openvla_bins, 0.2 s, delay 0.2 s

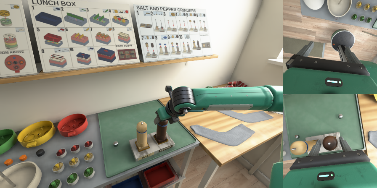R 105 128 578, -18 52 83, 93 -19 32, 65. L -460 186 141, 0 87 50, 93 -19 32, 110. Base. Head -22 30. Camera 568, 0 -86 -50

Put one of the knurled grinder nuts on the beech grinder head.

107 113 117 124 115 119 151 128 128 128 128 128 128 255 128 128 128 128 128
